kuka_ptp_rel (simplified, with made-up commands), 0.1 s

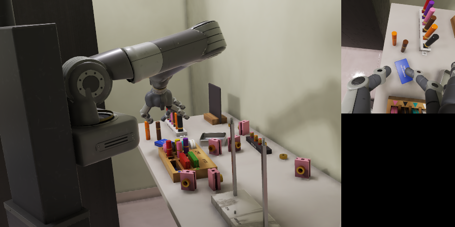R joints 18 79 72 100 94 -44 -54, 626 410 137, 27 49 -83, 89 -45 2, 34, tips 0 -30 176, 30 125 157, 0 27 178, -30 124 157. Torso joints 825. Base. Camera -485 -940 593, 64 73 -24, 73 -67 -8

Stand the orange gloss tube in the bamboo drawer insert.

PTP_REL {A1 -5.02, A2 0.28, A3 -0.06, A4 -6.55, A5 5.92, A6 -4.80, A7 -2.76}
GRIP(33.9)
SET_torso({t1 -0.9})
